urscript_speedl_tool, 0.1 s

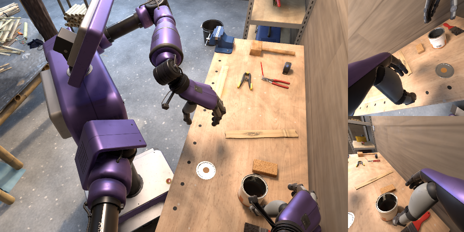R 312 918 307, -14 87 47, 93 -5 36, 150, tips 26 -6 218, 37 169 219, 7 170 219, -22 171 213, -49 172 185. L 66 920 700, -2 100 3, -100 -2 4, 96, tips 27 -21 218, 37 -142 219, 7 -145 219, -22 -145 213, -48 -145 192. Camera 1086, -6 78 63, 100 8 0

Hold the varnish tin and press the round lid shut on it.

speedl(in_tool([-0.052, -0.039, 0.038, -0.09, 0.65, 0.12]), a=5) # right
rq_move(27) # right
set_thumb([0.000, 0.000, 0.000]) # right
set_index([0.000, 0.000, 0.000]) # right
set_middle([0.000, 0.000, 0.000]) # right
set_ring([0.000, 0.000, 0.000]) # right
set_little([0.000, 0.000, 0.000]) # right
speedl(in_tool([0.221, -0.031, 0.092, -0.01, -0.02, 0.63]), a=5) # left
rq_move(116) # left
set_thumb([0.000, -0.030, 0.000]) # left
set_index([0.000, 0.000, 0.000]) # left
set_middle([0.000, 0.037, 0.000]) # left
set_ring([0.000, 0.027, 0.000]) # left
set_little([0.002, 0.014, -0.008]) # left
